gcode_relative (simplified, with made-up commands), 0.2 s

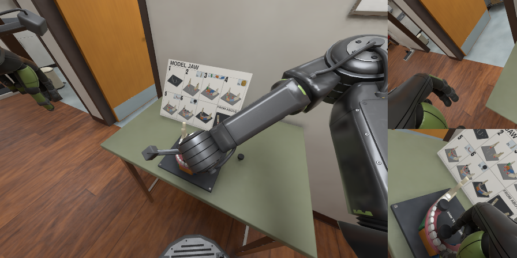R 361 -3 953, 0 1 -100, 100 0 0, 17, tips 16 26 124, 15 72 126, 6 44 74, -10 40 66, -21 39 60. L 434 370 1156, 1 1 -100, -86 -50 -2, 40, tips 15 -19 125, 24 -74 126, 6 -74 125, -10 -40 66, -22 -39 59. Base. Head -3 44. Camera 105 0 1354, 71 -3 -70, -5 -100 0

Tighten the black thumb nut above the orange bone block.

T1 G91 G1 X24.4 Y-2.2 Z0.3 A0.0 B0.0 C0.0 S14.6
T1 M100 (index) -0.4 -1.5 -0.2
T2 G91 G1 X-1.0 Y-0.9 Z0.7 A0.1 B0.0 C0.0 S39.9
M100 (base) -0.2 -0.5 0.0
